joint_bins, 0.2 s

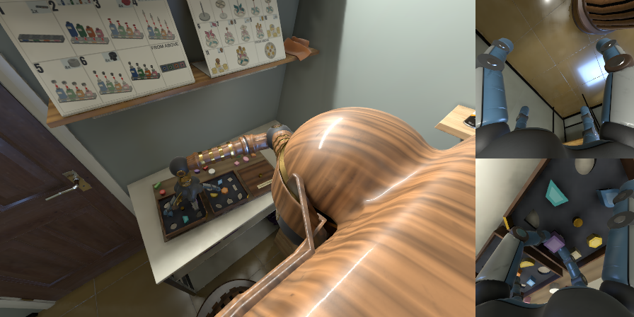R joints 58 67 -109 115 61 -84 81, 555 -223 53, 0 0 -100, 95 -33 0, 31, tips 0 -26 179, 139 0 164, 0 24 179, -141 0 161. L joints 24 76 91 140 -80 -100 -73, 89 613 264, 0 0 -100, 0 -100 0, 195, tips 0 110 179, 110 0 179, 0 -110 179, -110 0 179. Torso joints 461. Base. Head -47 47. Camera 90 -57 855, 46 -50 -73, -73 -68 0

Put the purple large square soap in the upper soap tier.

128 127 127 127 127 129 127 35 128 128 128 128 128 128 128 128 128 128 128 128 128 128 128 128 128 128 128 255 128 128 128 128 128 128 128 128 128 128 128 128 128 128 128 128 128 128
